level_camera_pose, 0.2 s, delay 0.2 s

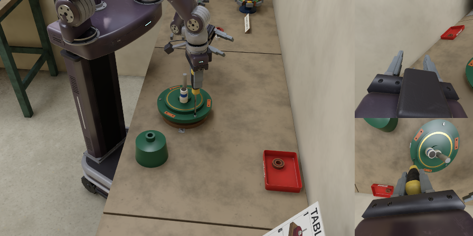R 57 723 980, 1 100 0, -25 0 97, 30. L 181 730 1214, 79 7 -61, -50 65 -57, 56. Base. Camera 944, -1 67 74, 100 1 0
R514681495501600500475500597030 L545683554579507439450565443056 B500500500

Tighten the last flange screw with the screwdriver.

R515681495500600501407500537021
